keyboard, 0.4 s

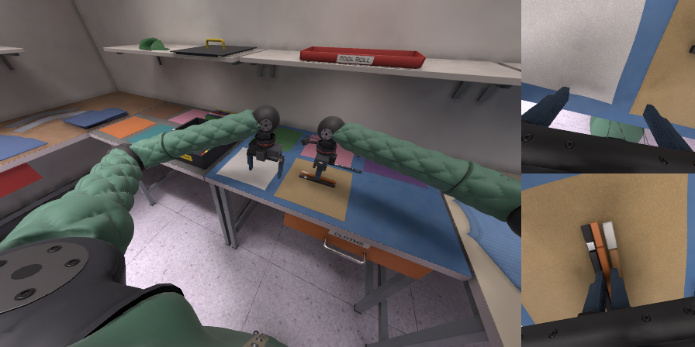R 238 482 541, 0 100 0, 45 0 89, 9. L 16 436 519, 0 100 0, 91 0 -41, 110. Base. Camera 1267, 0 66 75, 100 0 0

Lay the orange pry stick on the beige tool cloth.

R> f1 z15
